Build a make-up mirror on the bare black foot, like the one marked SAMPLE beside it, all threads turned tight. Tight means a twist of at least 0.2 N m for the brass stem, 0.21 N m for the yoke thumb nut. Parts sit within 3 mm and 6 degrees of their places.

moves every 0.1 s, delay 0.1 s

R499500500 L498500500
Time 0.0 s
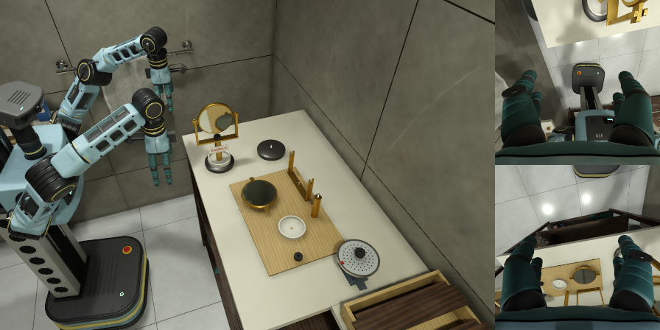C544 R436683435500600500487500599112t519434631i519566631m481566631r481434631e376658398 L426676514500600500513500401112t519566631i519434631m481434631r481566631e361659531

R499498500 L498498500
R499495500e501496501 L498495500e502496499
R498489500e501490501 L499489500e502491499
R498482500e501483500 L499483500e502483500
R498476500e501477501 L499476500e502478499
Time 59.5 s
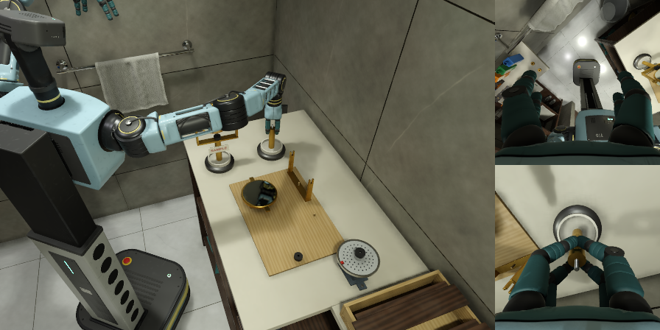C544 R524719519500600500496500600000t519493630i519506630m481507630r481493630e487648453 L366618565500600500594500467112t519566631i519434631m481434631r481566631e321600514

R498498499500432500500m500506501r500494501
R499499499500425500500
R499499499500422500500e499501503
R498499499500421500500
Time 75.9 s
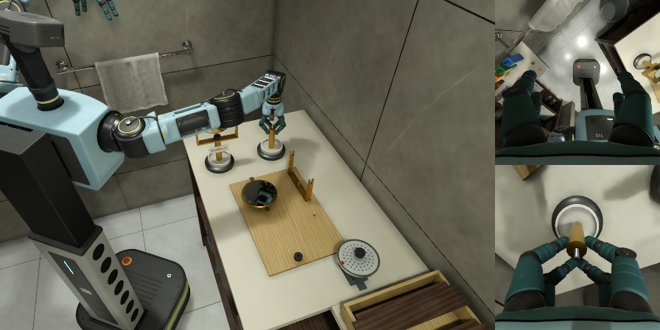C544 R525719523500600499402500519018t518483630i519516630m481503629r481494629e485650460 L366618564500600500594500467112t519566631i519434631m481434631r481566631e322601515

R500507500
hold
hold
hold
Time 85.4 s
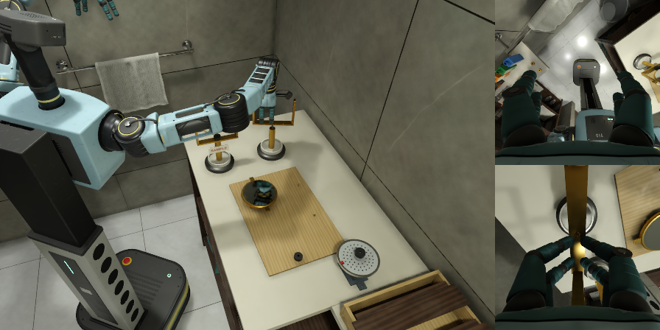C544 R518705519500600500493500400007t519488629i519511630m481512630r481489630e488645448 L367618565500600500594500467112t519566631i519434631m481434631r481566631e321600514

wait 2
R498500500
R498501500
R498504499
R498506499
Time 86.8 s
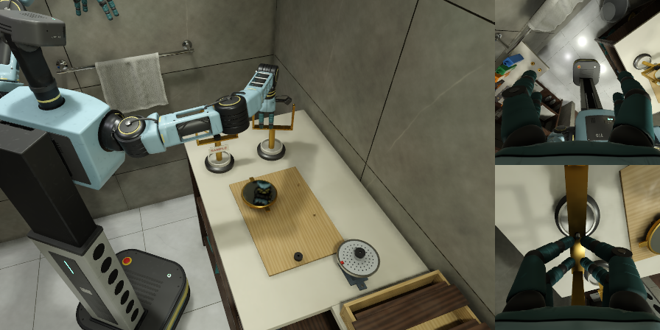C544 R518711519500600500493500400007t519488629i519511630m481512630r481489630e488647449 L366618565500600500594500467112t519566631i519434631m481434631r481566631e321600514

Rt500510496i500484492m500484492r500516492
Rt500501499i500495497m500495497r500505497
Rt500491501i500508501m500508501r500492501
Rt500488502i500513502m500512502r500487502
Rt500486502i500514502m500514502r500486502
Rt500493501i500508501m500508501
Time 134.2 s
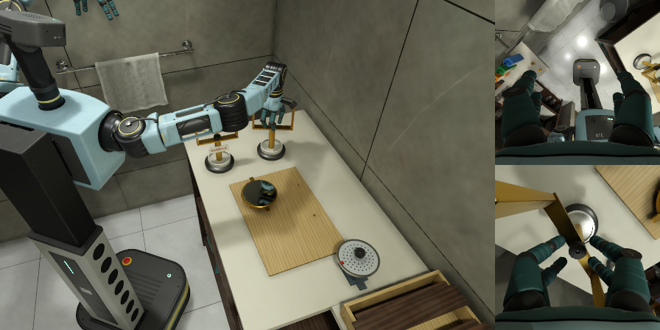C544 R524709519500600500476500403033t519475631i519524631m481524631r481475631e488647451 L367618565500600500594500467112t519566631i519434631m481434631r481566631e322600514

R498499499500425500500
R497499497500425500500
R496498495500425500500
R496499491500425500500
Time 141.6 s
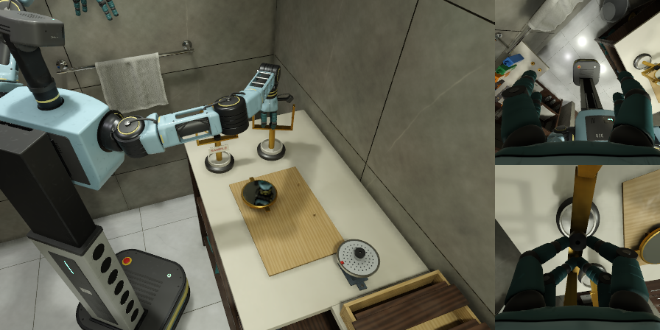C544 R520709519501600501503501400019t518483629i519518630m481503631r481494630e488647449 L366618565500600500594500467112t519566631i519434631m481434631r481566631e322600515

R499503499i499461476
Ri499461476
Ri499461476
R499503499499502500500i498461476
R499503500499507500500i498461476
R499503501499512501500i498461476
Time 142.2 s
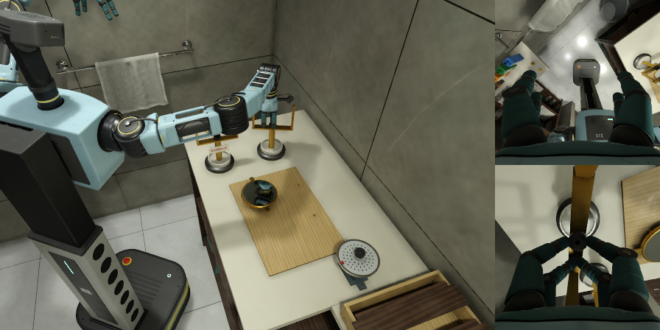C544 R520709519501600500501500400019t518483629i519518630m481503631r481494630e488647449 L366618565500600500594500467112t519566631i519434631m481434631r481566631e322600515

R499503501500512501500i498461476
R499503500i498461476
Ri498461476
Ri498461476
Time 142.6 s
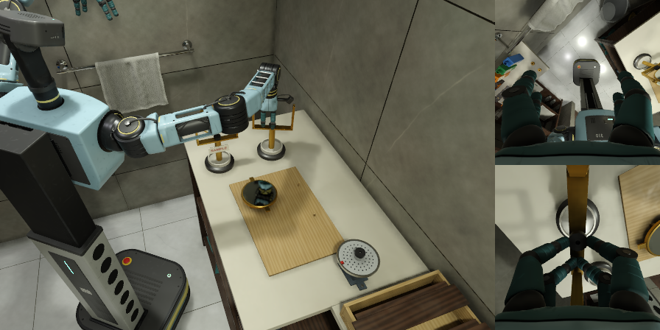C544 R520709519500600500492500400019t518483629i519518630m481503631r481494630e488647450 L366618565500600500594500467112t519566631i519434631m481434631r481566631e322600515

Ri498461476
Ri498461476
Rt501519492i498469484m500471479r500529481
R499502498500497500500t500507498i499489496m500489494r500511495
R499501498500493500500t500499500i500501500m500501500r500499500
R499499497500490501500t500497500i500503500m500503500r500497500
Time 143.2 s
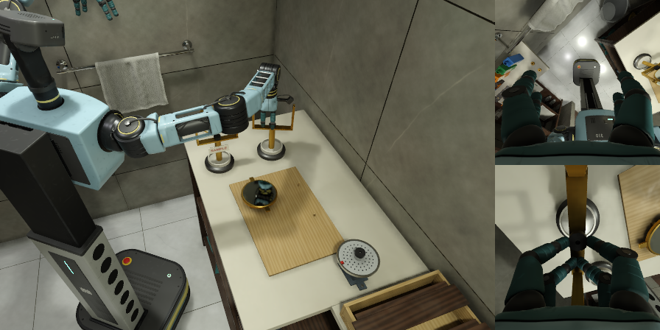C544 R520710519501600500493500400020t518483630i519519630m481504631r481493631e488647449 L366618565500600500594500467112t519566631i519434631m481434631r481566631e322600515

R499498497500489501500t500495500i500504500m500504500r500495500
R499496497500488501500t501490501i500509500m500518500r500485500
R498493497500488500500i500507500
R497483497500491500500t501497501i500502501m500514500r500488500
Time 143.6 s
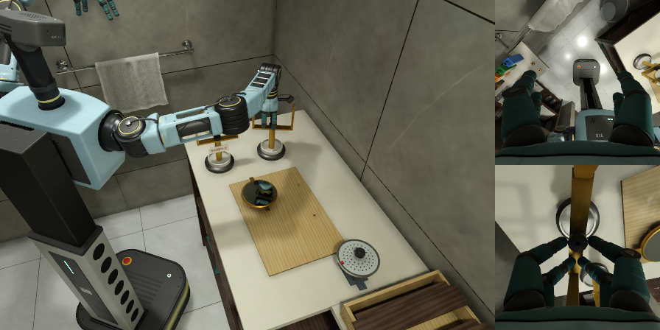C544 R520709519500600500507500400037t518473630i519527631m481517632r481482631e488647449 L367618565500600500594500467112t519566631i519434631m481434631r481566631e322600514

R497474495500496500500t500502500i500498500
R495474482500508500500t500503500
R493483465500520500500i500498500
R490501445500532500500
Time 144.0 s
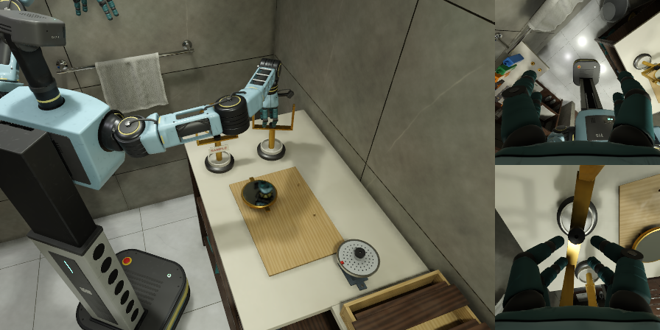C544 R519702515500600500504500400034t519475631i519525631m481524631r481476631e489646443 L366618565500600500594500467112t519566631i519434631m481434631r481566631e322600514

R488518430500540500500
R487530421499546500500
R485536417499550500500
R484538416499552501500e479533424
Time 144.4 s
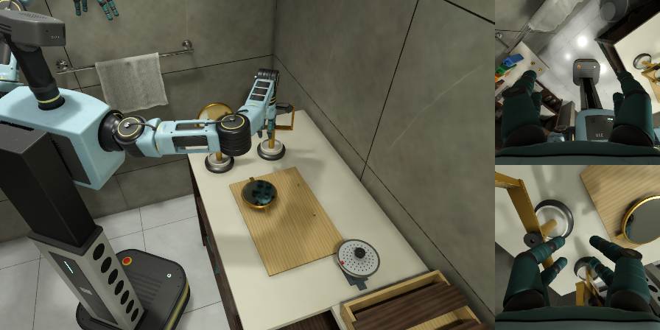C544 R516709492501600500459501409033t519475631i519525631m481524631r481476631e489653420 L367617564500600500594500467112t519566631i519434631m481434631r481566631e322600514

R484538416500552501500
R484537419500550501500
R484536423500547501500e461529439
R487530435499539501500
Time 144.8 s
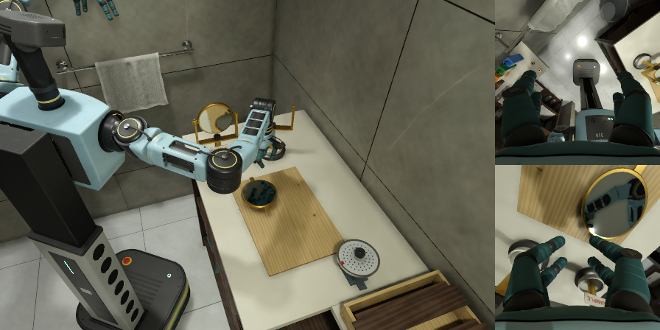C544 R513719470501600501422501438033t519475631i519525631m481524631r481476631e479663397 L366618565500600500594500467112t519566631i519434631m481434631r481566631e322600515

R490522450499529500500
R493513470499518500500
R496506485
hold
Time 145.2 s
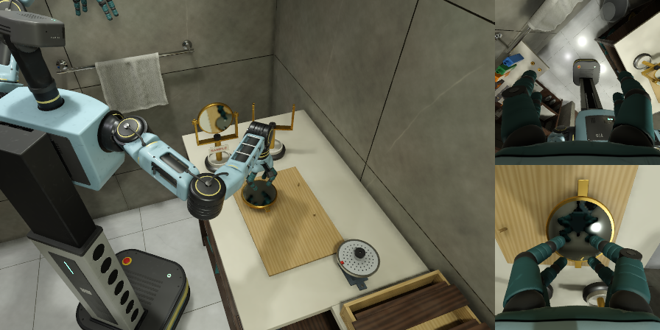C544 R510727455501600500406501466033t519475631i519525631m481524631r481476631e472666388 L366618565500600500594500467112t519566631i519434631m481434631r481566631e322600515

hold
hold
hold
Rt500500501m500501500
Rt500489502i500511502m500511501r500489502
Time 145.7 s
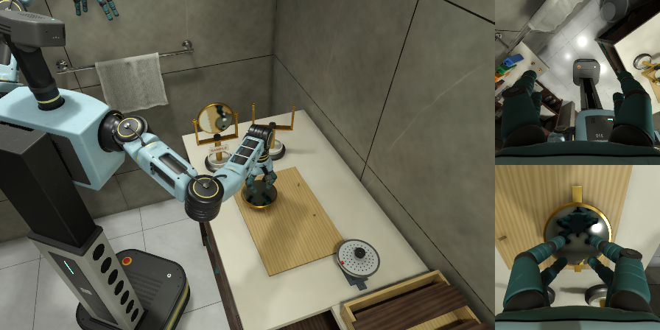C544 R510727454500600500406500466033t519475631i519525631m481524631r481476631e471666388 L366618565500600500594500467112t519566631i519434631m481434631r481566631e322600515

Rt500465501i500535501m500535500r500465501
Rt500445491i500556491m500554492r500444491
Rt500444481i500557482m500555484r500443482
Rt500463481i500541480m500542480r500459480
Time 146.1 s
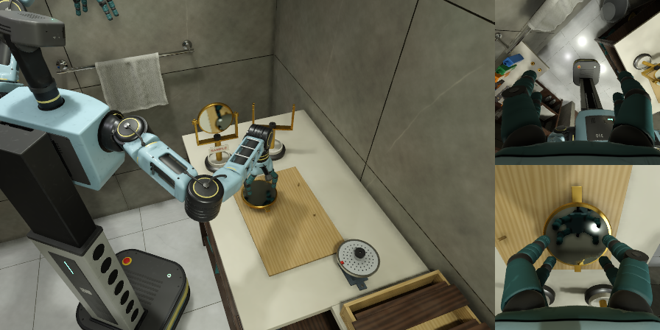C544 R510727454500600500406500466112t519423626i519573628m481571628r481428628e472666388 L366618565500600500594500467112t519566631i519434631m481434631r481566631e322600515

Rt500483487i500522485r500478485
hold
hold
R499508499t500506504i500494504m500494504r500506504
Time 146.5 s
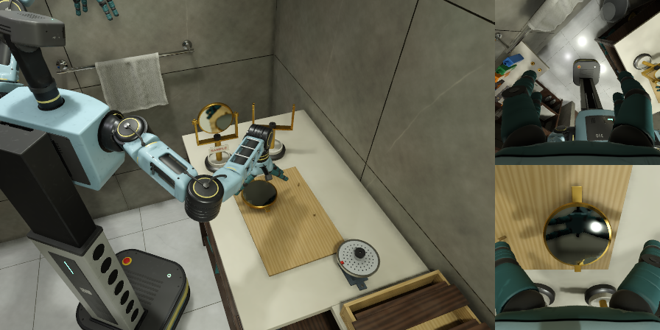C544 R510727454500600500406500466112t519406613i519594613m481594614r481406613e472666388 L366618565500600500594500467112t519566631i519434631m481434631r481566631e322600515

R499517499t500513509i500487509m500487509r500513509
R499527499t500513508i500487508m500487508r500513508e502502503
R499531499t500502501i500497502m500497502r500503502
R499528499t500509505i500486508m500485508r500515508
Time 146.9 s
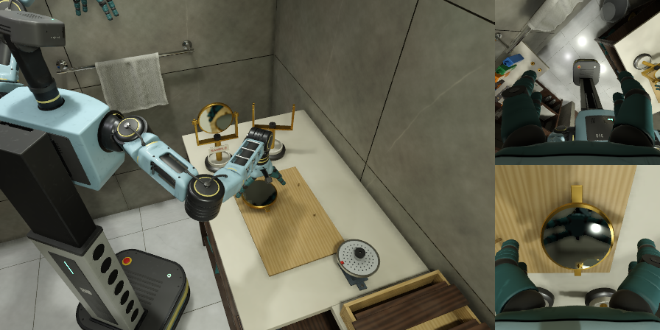C544 R510732454500600500406500466112t519419622i519583621m481582621r481418621e472666389 L366618565500600500594500467112t519566631i519434631m481434631r481566631e322600515

R499522499t500501500i500498501m500498501r500502501
R499513499t500512506i500483508m500483508r500517508
Rt500499500i500501499m500502499r500498499
R499502499t500499500
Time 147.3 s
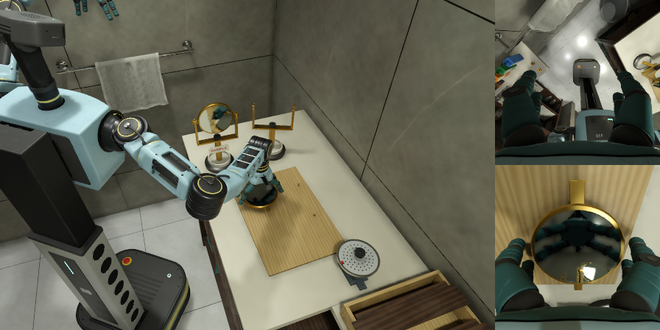C544 R510739454500600500406500466112t519425625i519573626m481573626r481428627e473666389 L366618565500600500594500467112t519566631i519434631m481434631r481566631e322600515

Rt500496498i500506497
hold
hold
Rt500506504i500494504m500493504r500507504
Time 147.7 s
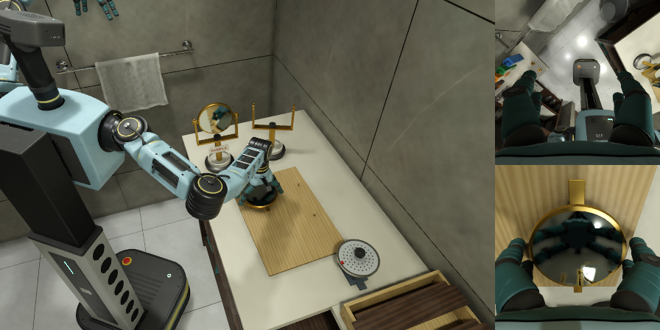C544 R510740454500600500406500466112t519422623i519578624m481578624r481422624e473666389 L366618565500600500594500467112t519566631i519434631m481434631r481566631e322600515

Rt500512507i500488507m500487507r500513507
Rt500512507i500488507
Rt500507503i500488504m500501500r500505502
Ri500491504m500491504r500508504
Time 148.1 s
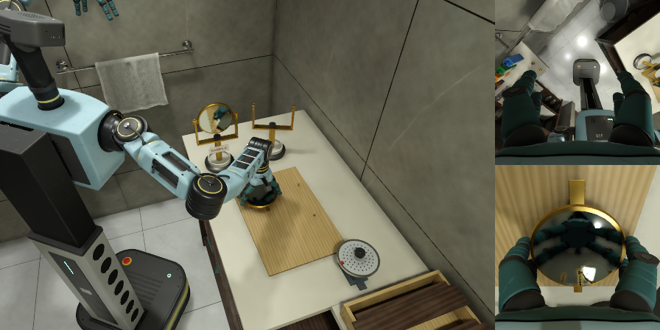C544 R510739454500600500406500466112t519430628i519570628m481571628r481429628e473666389 L366618565500600500594500467112t519566631i519434631m481434631r481566631e322600515

Rt500513504i500479506m500478507r500520506
Rt500519506i500469508m500467508r500531508
hold
Rt500519505
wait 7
R499499500
R499496500
R499490500
R499481500
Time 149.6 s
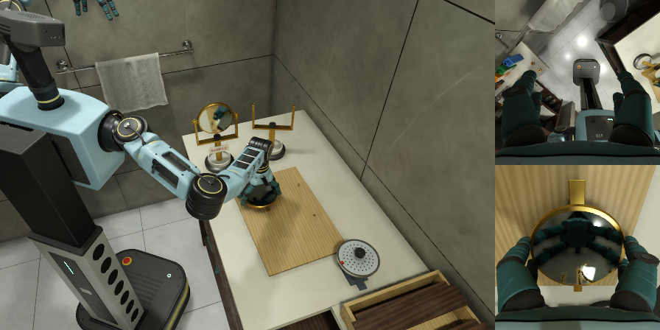C544 R510739454500600500406500466112t519430628i519570628m481571628r481429628e473666389 L367618565500600500594500467112t519566631i519434631m481434631r481566631e322600515

R498472500e497502497
R498470499
R498472499
R499481499
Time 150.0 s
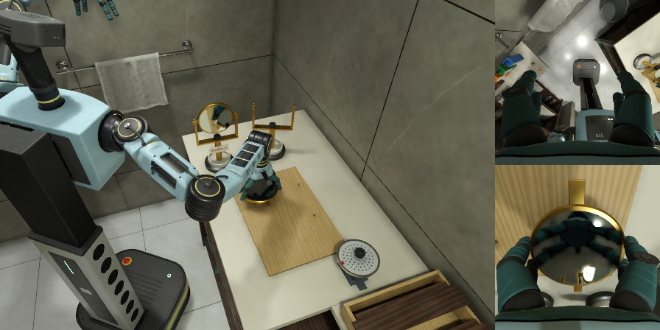C544 R510731454501600500406501466112t519430628i519570628m481571628r481429628e472667388 L366618565500600500594500467112t519566631i519434631m481434631r481566631e322600515

hold
hold
hold
R498498499
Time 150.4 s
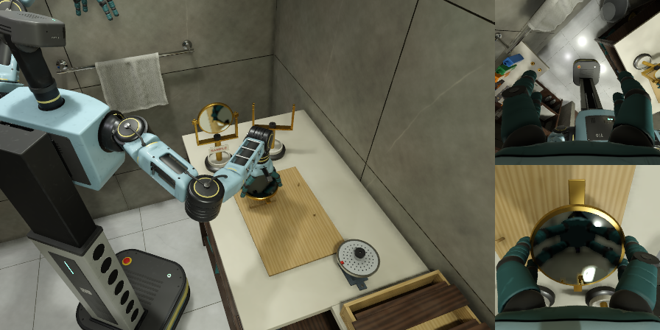C544 R510728454500600500406500466112t519430628i519570628m481571628r481429628e472666388 L367618565500600500594500467112t519566631i519434631m481434631r481566631e322600515

hold
R499498500501500499500
R506498505503500496500
R516498511506500492500
R529496520511500485500
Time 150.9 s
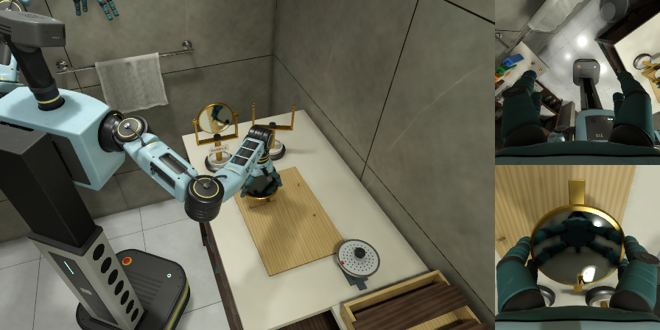C544 R512728455504600502406504466112t519430628i519570628m481571628r481429628e472666388 L366618565500600500594500467112t519566631i519434631m481434631r481566631e322600515

R541494528516499479500e501506503
R551487537521497473500e500510503
R557480544525495468500
R557469549528491465500
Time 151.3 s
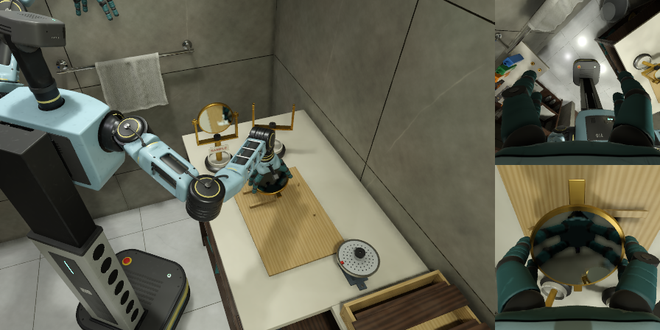C544 R527726466527594521411533468112t519430628i519570628m481571628r481430628e472668389 L367618565500600500594500467112t519566631i519434631m481434631r481566631e322600515

R553460552530488463500e499510503
R544451555531483463500e498512502
R533444556532479463500t499519506i501471507m501470507r501530507
R516439557532473463500
